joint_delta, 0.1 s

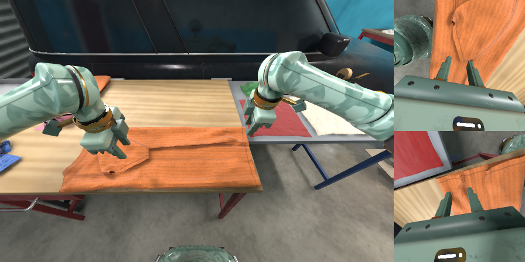R joints 91 43 -71 112 122 -125 24, 514 -186 911, 14 0 -99, -99 8 -14, 36. L joints 86 54 -63 132 135 -133 37, 417 220 919, 8 0 -100, 99 7 8, 36. Torso joints 220. Base. Head 0 49. Camera 198 0 1250, 66 0 -75, 0 -100 0

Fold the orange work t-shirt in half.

R512469484498501502526500 L499500501499500500499500 B504487495 E500499
